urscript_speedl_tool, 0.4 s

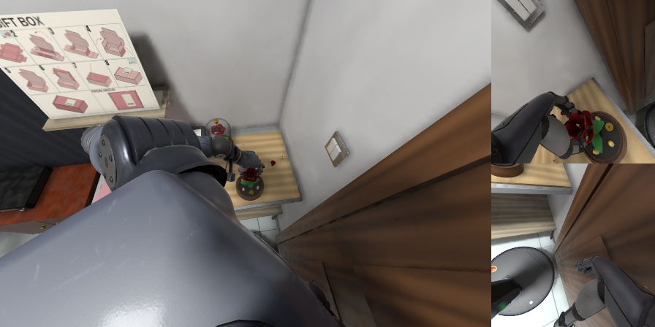R 184 730 -128, -34 90 -27, 60 43 68, 96, tips 15 -12 123, 21 106 124, 4 106 125, -13 107 122, -28 104 102. L 22 642 319, 0 100 0, -99 0 -17, 47, tips 16 -15 124, 24 -77 125, 6 -77 125, -10 -41 60, -21 -40 55. Base. Head 51 60. Camera 1624, 0 87 50, 100 0 0

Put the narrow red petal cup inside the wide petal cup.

speedl(in_tool([0.000, 0.000, 0.000, 0.00, 0.00, 0.00]), a=5) # right
rq_move(0) # right
set_thumb([0.000, 0.000, 0.000]) # right
set_index([0.000, 0.000, 0.000]) # right
set_middle([0.000, 0.000, 0.000]) # right
set_ring([0.000, 0.000, 0.000]) # right
set_little([0.000, 0.000, 0.000]) # right
speedl(in_tool([0.000, 0.000, 0.000, 0.00, 0.00, 0.00]), a=5) # left
rq_move(121) # left
set_thumb([0.001, 0.015, -0.001]) # left
set_index([0.001, -0.008, 0.001]) # left
set_middle([0.000, -0.011, 0.001]) # left
set_ring([0.000, 0.000, 0.000]) # left
set_little([0.000, 0.000, 0.000]) # left
set_base([0.000, 0.000, 0.000])
set_head([0.00, 0.00])
